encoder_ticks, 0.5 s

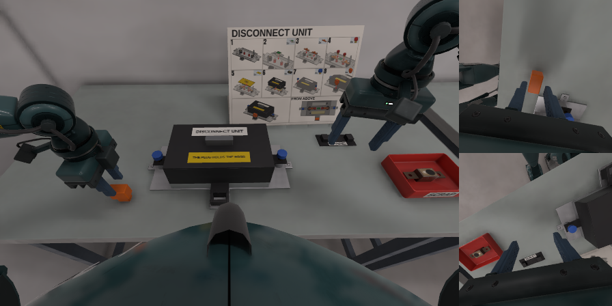R joints 118 62 -108 121 -75 89 69, 377 -254 174, 0 0 -100, 21 98 0, 70. L joints 108 69 -117 130 -92 78 -30, 340 271 70, 0 0 -100, 100 1 0, 34. Torso joints 401. Base. Head 0 50. Camera 106 0 458, 64 0 -77, 0 -100 0
3392,2753,815,3423,1189,3063,2828,70,3273,2837,720,3525,1005,2939,1703,34,401,0,0,2048,2047,2617

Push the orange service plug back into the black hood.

3393,2754,815,3423,1189,3063,2828,70,3218,2830,697,3511,948,2891,1708,34,401,0,0,2048,2047,2617
